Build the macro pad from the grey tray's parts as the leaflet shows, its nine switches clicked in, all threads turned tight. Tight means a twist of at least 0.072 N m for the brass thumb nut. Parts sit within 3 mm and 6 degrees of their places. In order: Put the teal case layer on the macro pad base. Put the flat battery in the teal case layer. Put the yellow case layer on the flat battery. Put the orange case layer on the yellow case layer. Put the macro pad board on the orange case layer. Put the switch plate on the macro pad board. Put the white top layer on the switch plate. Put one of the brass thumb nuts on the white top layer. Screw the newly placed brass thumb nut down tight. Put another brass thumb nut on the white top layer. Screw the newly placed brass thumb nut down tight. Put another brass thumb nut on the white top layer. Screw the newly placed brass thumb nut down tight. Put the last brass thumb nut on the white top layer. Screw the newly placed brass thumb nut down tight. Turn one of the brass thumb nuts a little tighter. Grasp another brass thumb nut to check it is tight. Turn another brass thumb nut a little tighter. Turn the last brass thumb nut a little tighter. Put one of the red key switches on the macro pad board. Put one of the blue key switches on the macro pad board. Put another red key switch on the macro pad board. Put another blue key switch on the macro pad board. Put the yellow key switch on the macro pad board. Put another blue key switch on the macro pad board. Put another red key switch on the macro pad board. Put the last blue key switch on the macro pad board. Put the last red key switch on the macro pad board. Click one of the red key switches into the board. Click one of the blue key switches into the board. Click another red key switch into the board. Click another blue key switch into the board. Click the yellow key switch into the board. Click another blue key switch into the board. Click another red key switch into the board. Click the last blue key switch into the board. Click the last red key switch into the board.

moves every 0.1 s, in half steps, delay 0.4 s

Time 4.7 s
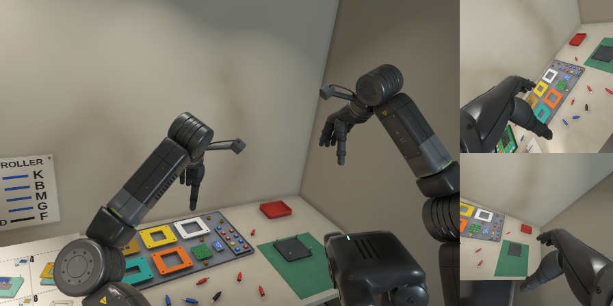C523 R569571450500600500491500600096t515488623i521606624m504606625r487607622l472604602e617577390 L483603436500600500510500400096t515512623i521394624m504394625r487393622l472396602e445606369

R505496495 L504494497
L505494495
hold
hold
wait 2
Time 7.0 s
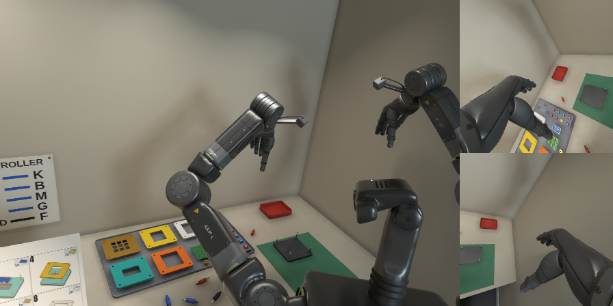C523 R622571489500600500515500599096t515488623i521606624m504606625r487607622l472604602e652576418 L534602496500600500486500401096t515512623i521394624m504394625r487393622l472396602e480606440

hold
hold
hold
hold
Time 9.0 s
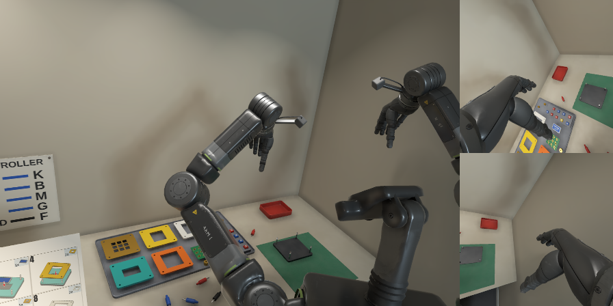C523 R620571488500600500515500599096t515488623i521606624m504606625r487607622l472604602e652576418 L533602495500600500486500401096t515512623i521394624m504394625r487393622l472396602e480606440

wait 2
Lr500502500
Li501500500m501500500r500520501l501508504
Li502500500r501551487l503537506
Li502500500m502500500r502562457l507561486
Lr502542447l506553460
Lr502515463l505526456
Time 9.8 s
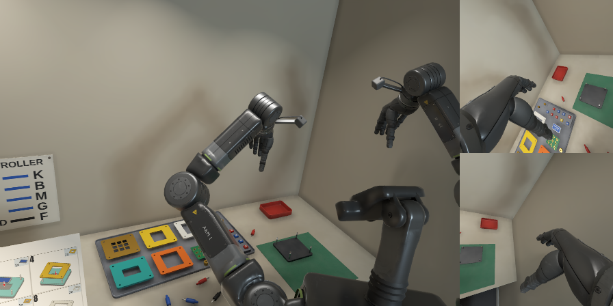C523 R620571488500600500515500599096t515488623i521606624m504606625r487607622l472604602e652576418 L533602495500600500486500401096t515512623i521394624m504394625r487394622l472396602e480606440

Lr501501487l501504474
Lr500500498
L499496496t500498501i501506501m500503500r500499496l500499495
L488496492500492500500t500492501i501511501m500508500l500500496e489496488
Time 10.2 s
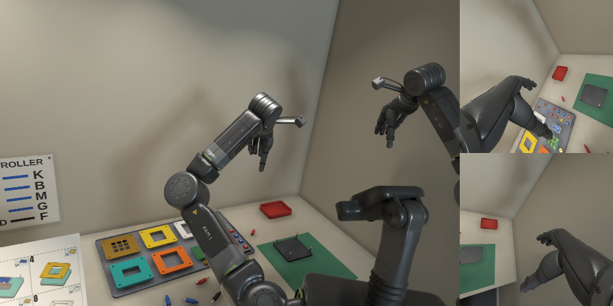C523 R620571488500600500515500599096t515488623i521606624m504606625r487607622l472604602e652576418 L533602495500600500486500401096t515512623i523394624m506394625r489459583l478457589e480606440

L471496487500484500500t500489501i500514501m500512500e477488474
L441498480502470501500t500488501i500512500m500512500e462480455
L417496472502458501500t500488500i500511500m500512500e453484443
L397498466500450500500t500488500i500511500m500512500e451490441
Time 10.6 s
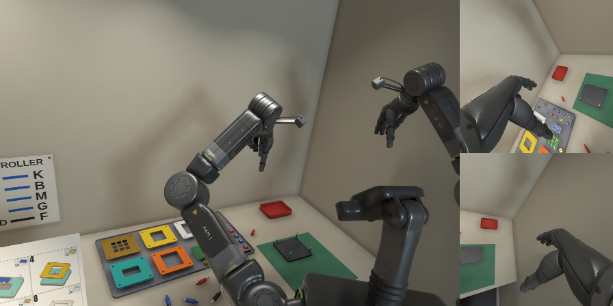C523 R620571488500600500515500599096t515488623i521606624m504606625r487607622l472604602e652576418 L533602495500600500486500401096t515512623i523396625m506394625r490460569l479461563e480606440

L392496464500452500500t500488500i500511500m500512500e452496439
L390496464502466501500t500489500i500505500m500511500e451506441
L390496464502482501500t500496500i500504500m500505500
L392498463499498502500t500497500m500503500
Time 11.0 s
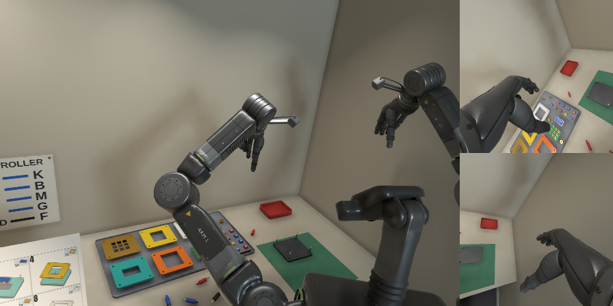C523 R620571488500600500515500599096t515488623i521606624m504606625r487607622l472604602e652576418 L522602491500600501505501400072t515498625i524413626m506409625r490460566l479461560e473603432

L392502464499506502500i500503500m500502500
L401512467499508502500t500487498i499507499m500508498r500500498l500499498
L415528472t500498500i500501500m500501500r499500500l500500499
L434548476500500500500i500498500m500498500r500500501l500500501
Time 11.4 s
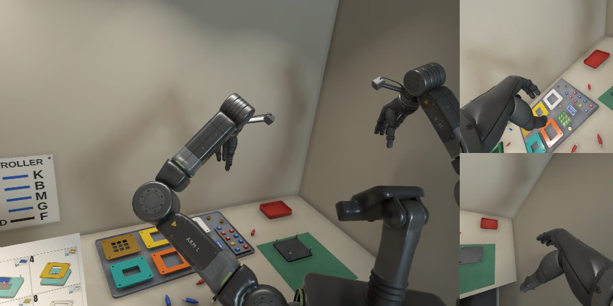C523 R620571488500600500515500599096t515488623i521606624m504606625r487607622l472604602e652576418 L500602485500600502529501404048t515485625i524422626m506423625r490460566l479461560e463605420

L447564482502496501500r500500501l500500501
L453574483502492501500
L455576484500490500500
L457578483500490500500
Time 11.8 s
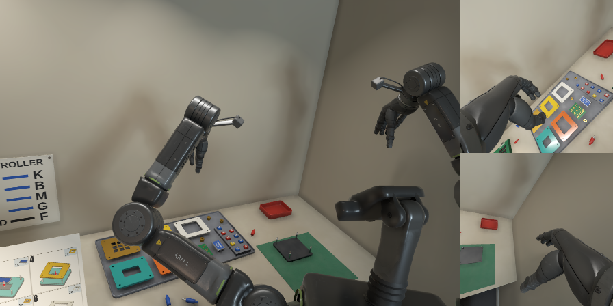C523 R620571488500600500515500599096t515488623i521606624m504606625r487607622l472604602e652576418 L480605478500600501525501403035t515478624i523428625m506428624r490460565l479461559e455614411

L457578483499492502500
L457578485499492502500
L457576485500492500500
L457578485502490501500
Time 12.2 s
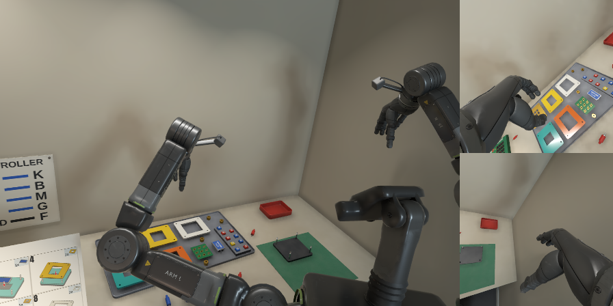C523 R620571488500600500515500599096t515488623i521606624m504606625r487607622l472604602e652577418 L469620475500600502529502404044t515482625i524424625m506424625r490460566l478461560e449626402

L455578484502490501500e498548445
L455578484500490500500e498546445
L457576485500492500500e501544448
L457578485500492500500
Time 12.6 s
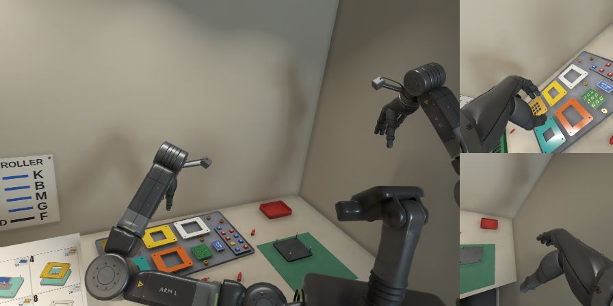C523 R620571488500600500515500599096t515488623i521606624m504606625r487607622l472604602e652577418 L460636472499600501535502406044t515482625i524424625m506424625r490460566l478461560e446636392

L457578483500492500500
L457578483500490500500
L457576485502490501500
L459574485502490501500e508522461
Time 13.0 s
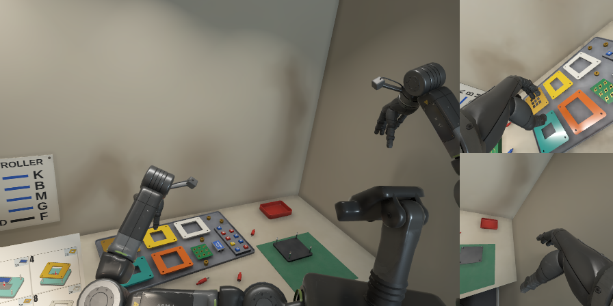C523 R620571488500600500515500599096t515488623i521606624m504606625r487607622l472604602e652576418 L451652470499600502541502409044t515482625i524424625m506424625r490460566l478461560e445645381

L460568486502492501500e508522467
L470552489499494502500e506518479
L480532492499496502500e504510487
L491512495
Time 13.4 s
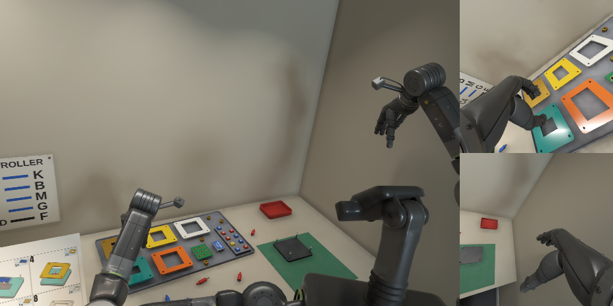C523 R620571488500600500515500599096t515488623i521606624m504606625r487607622l472604602e652576418 L442668467499600502547502411044t515482625i524424625m506424625r490460566l478461560e447650372

hold
L503498499
hold
hold
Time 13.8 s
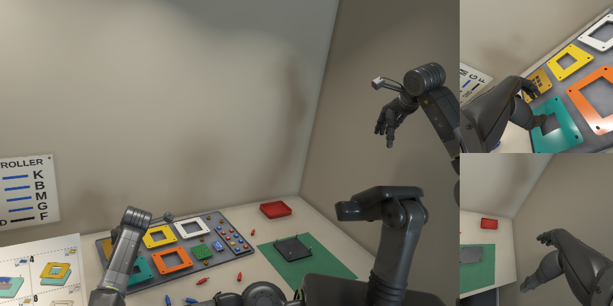C523 R620571488500600500515500599096t515488623i521606624m504606625r487607622l472604602e652576418 L435679465498600502550502414044t515482625i524424625m506424625r490460566l478461560e448654367

hold
hold
L502496501
hold
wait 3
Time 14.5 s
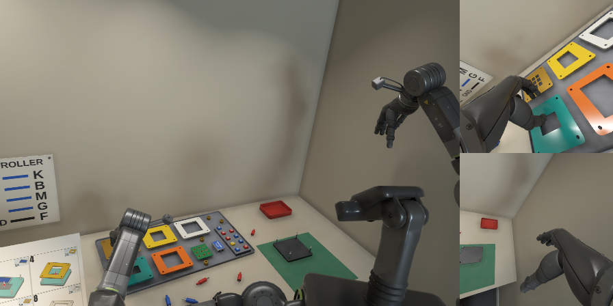C523 R620571488500600500515500599096t515488623i521606624m504606625r487607622l472604602e652577418 L435680465498600502551502414044t515482625i524424625m506424625r490460566l478461560e448654367

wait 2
L501504498
L499512496
L496522492501500498500
L497528491
L496530492
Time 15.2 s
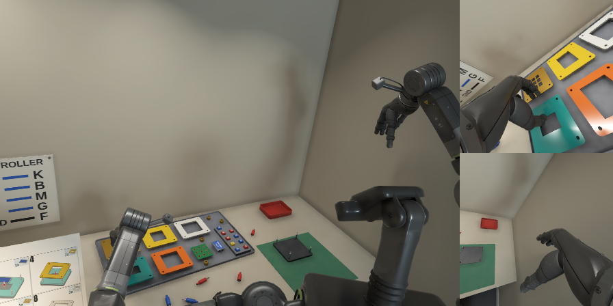C523 R620571488500600500515500599096t515488623i521606624m504606625r487607622l472604602e652577418 L435680465498600502551502414044t515482625i524424625m506424625r490460566l478461560e448654367

L499524496
L501516498
L501510498
hold
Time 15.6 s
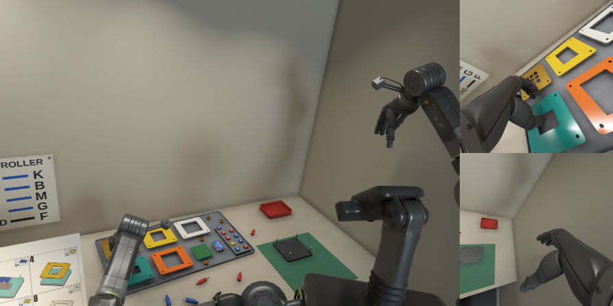C523 R620571488500600500515500599096t515488623i521606624m504606625r487607622l472604602e652577418 L434685464499600502551502414044t515482625i524424625m506424625r490460566l478461560e448654365

hold
hold
Lt500496500i500503500m500502500
Lt500494500i500505500m500504500
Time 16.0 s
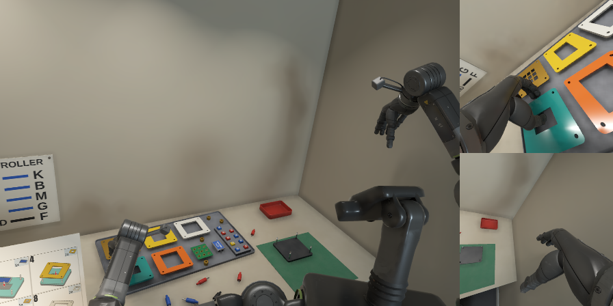C523 R620571488500600500515500599096t515488623i521606624m504606625r487607622l472604602e652577418 L434689464499600502551502414044t515482625i524424625m506424625r490460566l478461560e449655364

Lt500494500i500505500m500504500
Lt500495500i500505500m500504500
Lt500495500i500505500m500504500
Lt500501500i500501500m500504501
Lt500498499i500502499m501500500
L503498499t500492498i500504499m500501499r500500499l501500499
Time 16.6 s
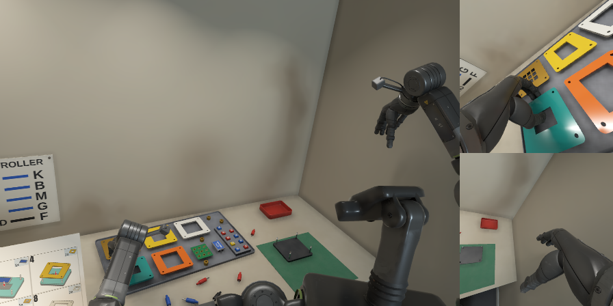C523 R620571488500600500515500599096t515488623i521606624m504606625r487607622l472604602e652577418 L434689464499600502551502414035t515477625i524428625m506427625r490460566l478461560e449655364

Lt501486497i499506499m500503498r500500497l501500497
Lt501485497i499507499m500505498
Lr500500497l501500497
Lr500500497l501500498
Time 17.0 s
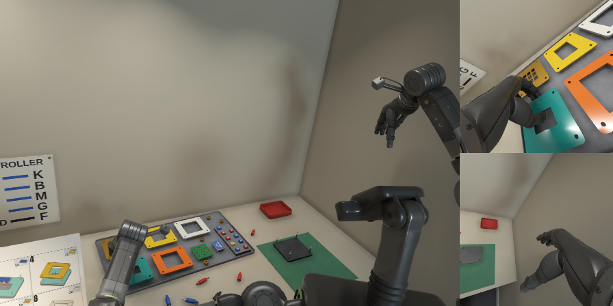C523 R620571488500600500515500599096t515488623i521606624m504606625r487607622l472604602e652577418 L434689464499600502551502414033t515478625i524430626m506430626r490460566l478461560e449655364

Lm499506498l500500498
Lr500500497l500500498
hold
Lt502487497r500499497l500499498
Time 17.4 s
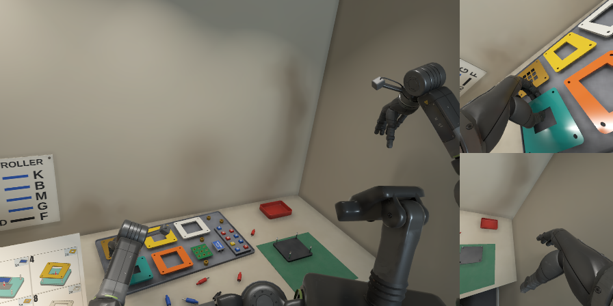C523 R620571488500600500515500599096t515488623i521606624m504606625r487607622l472604602e652577418 L434689464499600502551502414031t515475624i524430626m507429625r490460563l479461557e449655364

L501494498
L501492498
L503486499m500505499r500499498l500499498
L503478499
L506468500e499504510
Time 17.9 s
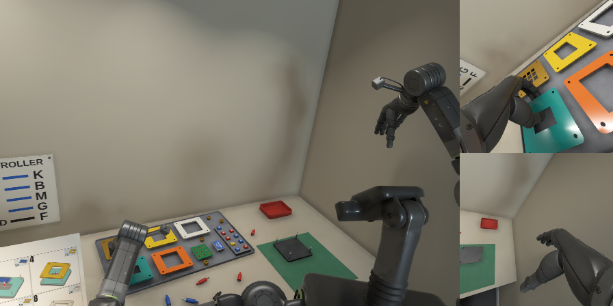C523 R620571488500600500515500599096t515488623i521606624m504606625r487607622l472604602e652577418 L434689464499600502551502414031t515475624i524430626m506429625r490460559l479460554e449655364

L514458502t501487497i499508498r499499499
L532450510502502501500
L557446518
L582456525500502500500
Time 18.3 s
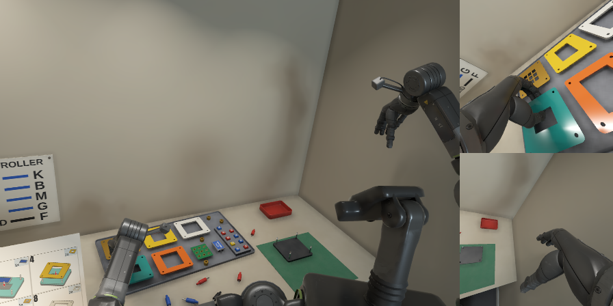C523 R620571488500600500515500599096t515488623i521606624m504606625r487607622l472604602e652577418 L434687464499600502551502414031t515475624i524430626m506429625r490459557l478459551e449654364

L601474531
L612488537e491470558
L614496537500502500500e493468565
L616496538e495462572
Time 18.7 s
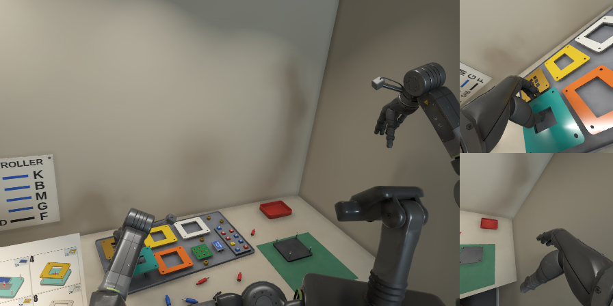C523 R620571488500600500515500599096t515488623i521606624m504606625r487607622l472604602e652577418 L440678466499600503550503413031t515475624i524430625m506429625r490458556l478459551e448653367

L617498536500502500500
L617496536500502500500
L619496535
L617496536500502500500
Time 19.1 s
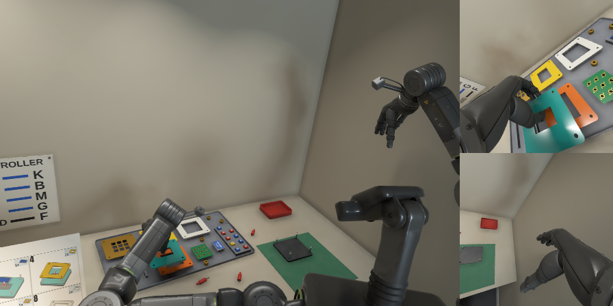C523 R620571488500600500515500599096t515488623i521606624m504606625r487607622l472604602e652576418 L460675473499600503549503413031t515475624i524430625m506430625r490458556l478459551e446647378

L617496536
L617496536500502500500
L617496536e555448605
L617496536501502498500e565448602
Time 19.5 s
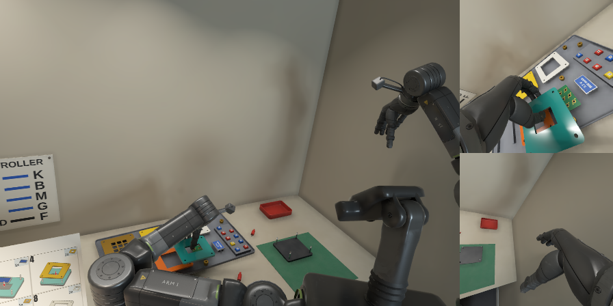C523 R620571488500600500515500599096t515488623i521606624m504606625r487607622l472604602e652576418 L483675480499600503548503412031t515475624i524430625m506430625r490458556l478459551e446637396

L617498536e574454600
L617498536500502500500e579464596
L617496536500502500500e589470590
L617496536500502500500e594476581
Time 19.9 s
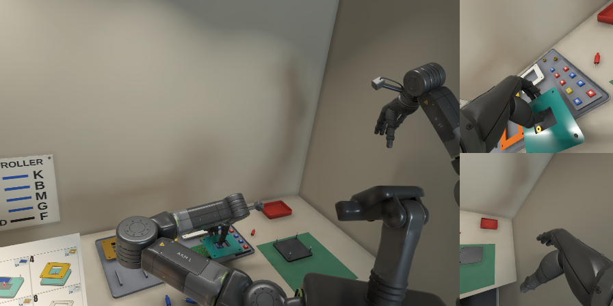C523 R620571488500600500515500599096t515488623i521606624m504606625r487607622l472604602e652576418 L506675488498600502547503412031t515475624i524430625m506430625r490458556l478459551e455626418

L615496535500502500500e595480571
L617496536e601490567
L617496536501502498500e606490558
L613500535
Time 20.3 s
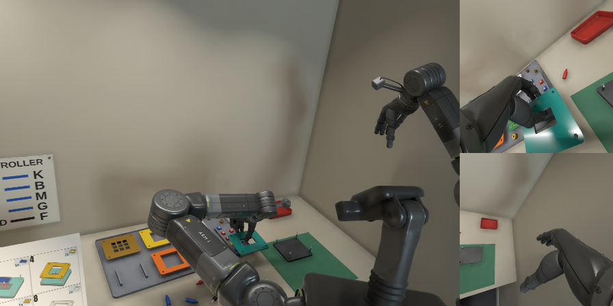C523 R620571488500600500515500599096t515488623i521606624m504606625r487607622l472604602e652577418 L529675496498600502546503411031t515475624i524430625m506430625r490458556l478459551e471618437

L607500533502502501500
L588504525502502501500
L562504517
L532502510
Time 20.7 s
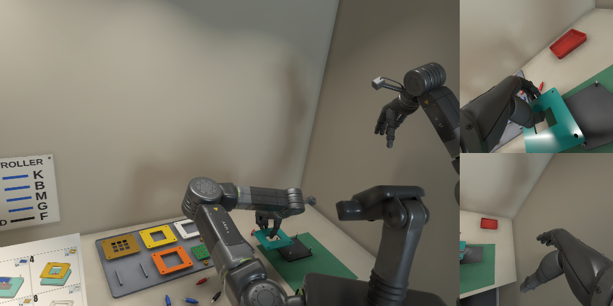C523 R620571488500600500515500599096t515488623i521606624m504606625r487607622l472604602e652576418 L552675503499600502545502411031t515475624i524430625m506430625r490458556l478459551e491615451

hold
hold
hold
hold
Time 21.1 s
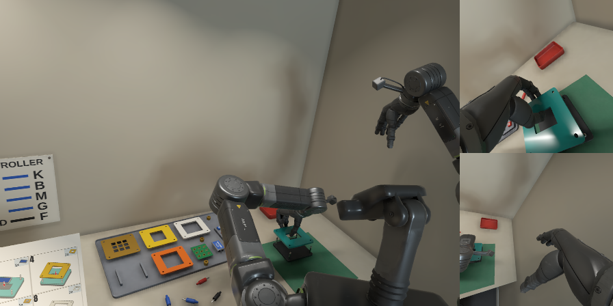C523 R621571488500600500515500599096t515488623i521606624m504606625r487607622l472604602e652576418 L570676509498600502544503410031t515475624i524430625m506430625r490458556l478459551e508616457

hold
hold
L499498497
hold
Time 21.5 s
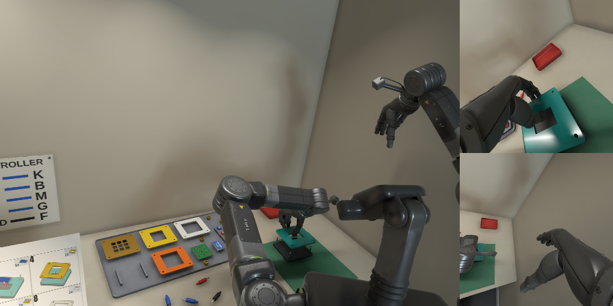C523 R620571488500600500515500599096t515488623i521606624m504606625r487607622l472604602e652576418 L571677510499600503544503410031t515475624i524430625m506430625r490458556l478459551e510616458

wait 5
L499502496498500499500
L499508496
L499514496499500497500
L499518496499498497500
L499516496
L501516498e505506504
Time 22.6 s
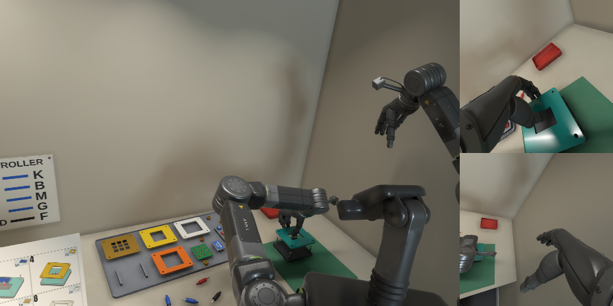C523 R620571488500600500515500599096t515488623i521606624m504606625r487607622l472604602e652576418 L571677510499600502544503410031t515475624i524430625m506430625r490458556l478459551e509617458

L501516498e505506504
L501520498e503508503
L501526496502500501500
L499532496503500503500
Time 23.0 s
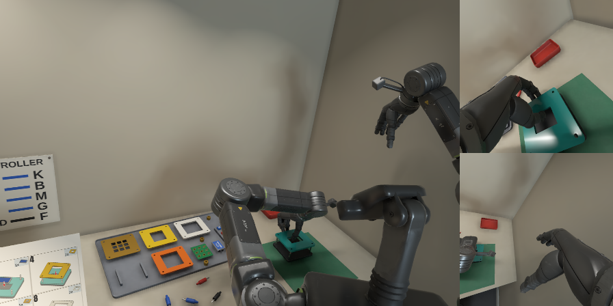C523 R620571488500600500515500599096t515488623i521606624m504606625r487607622l472604602e652576418 L571681509500600501545501411031t515475624i524430625m506430625r490458556l478459551e509619458

L501520498505500504500i500506499m500504499r500499500l500499500
L501504498508500502500t499497499i500504499m500503499
L501498496506500502500t500496499i500503500
Lt500496499m500502500
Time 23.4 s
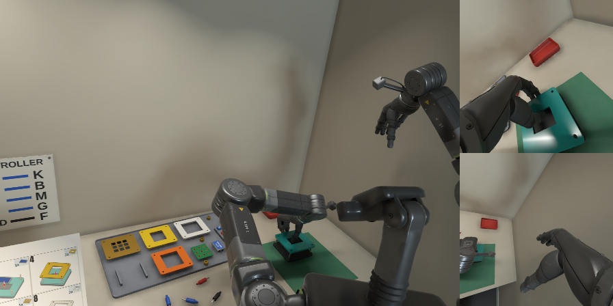C523 R620571488500600500515500599096t515488623i521606624m504606625r487607622l472604602e652576418 L571684509500600502545502411025t515472624i523432625m506431624r490458556l478459551e509620459

L501498498
Lt500496499i500503499m500502500
Lt500496499i499504499
Lt500498500i500502500
